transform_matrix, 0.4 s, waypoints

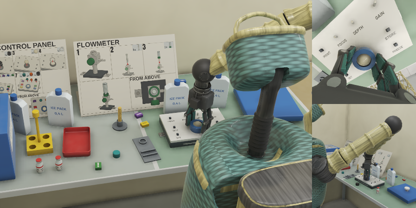R 601 -101 65, 0 0 -100, -82 -57 0, 57. Camera -678 508 1109, 78 -27 -57, -30 -95 4
matrix: 0.568 -0.823 0.001 0.601 -0.823 -0.568 0.001 -0.101 0.000 -0.002 -1.000 0.065; gripper: 0.057

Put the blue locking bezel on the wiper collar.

matrix: -0.170 -0.985 -0.008 0.600 -0.985 0.170 0.000 -0.101 0.001 0.008 -1.000 0.062; gripper: 0.049
